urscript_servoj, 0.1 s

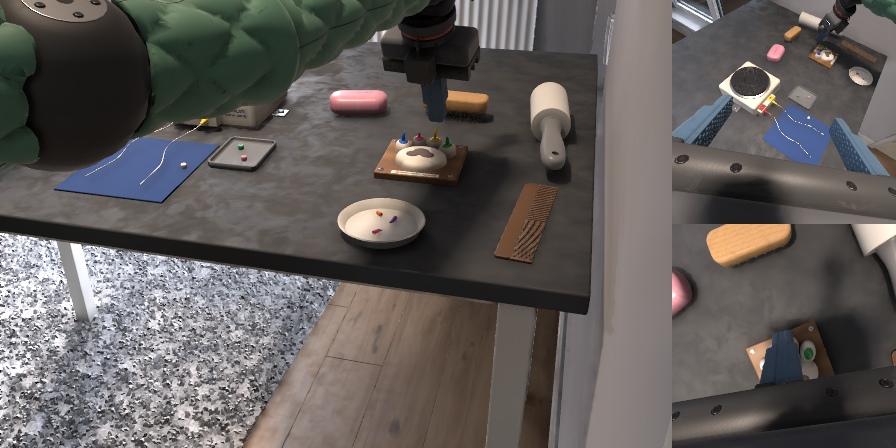R joints 77 -11 -74 28 -112 69 -2, 1046 216 58, 25 20 -95, 65 -76 1, 0. L joints 39 100 -44 139 48 -37 -130, 605 438 270, 81 -16 -56, -25 -97 -8, 110. Torso joints 598. Camera 569 -604 444, 32 80 -51, 92 -39 -4
servoj([1.3518, -0.1954, -1.2855, 0.4954, -1.9561, 1.2098, -0.0364]) # right
rq_move(255) # right
servoj([0.6740, 1.7515, -0.7658, 2.4225, 0.8387, -0.6505, -2.2628]) # left
rq_move(0) # left
set_torso([0.598])

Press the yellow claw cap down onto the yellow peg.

servoj([1.3495, -0.2042, -1.2853, 0.4750, -1.9554, 1.2000, -0.0472]) # right
servoj([0.6739, 1.7501, -0.7646, 2.4229, 0.8391, -0.6529, -2.2634]) # left
